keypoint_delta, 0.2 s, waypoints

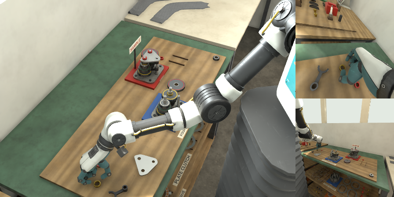R -171 1039 644, 8 98 -19, -91 0 -41, 19, tips 17 23 107, 17 71 108, 6 43 74, -10 40 66, -21 39 60. Camera 1074, 0 70 71, 100 -1 0

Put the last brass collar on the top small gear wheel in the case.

R499516500504500501496499498t501500500i500501499m500500500r500500499l501500499
